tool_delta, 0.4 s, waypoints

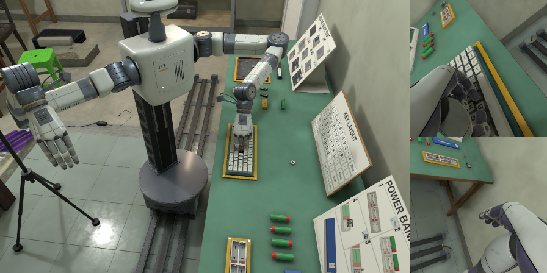R -413 586 580, 0 100 0, 62 0 -78, 96, tips 15 -12 123, 21 106 124, 4 106 125, -13 107 122, -28 104 102. L 119 871 881, 0 100 0, 13 0 99, 8, tips 18 -31 107, 18 -63 109, 6 -44 65, -10 -41 58, -21 -41 52. Camera 896, -2 68 73, 100 2 0

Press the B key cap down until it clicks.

R500500500 L499500498500500500492t500495500i501508500m500501509r500500508l500501508
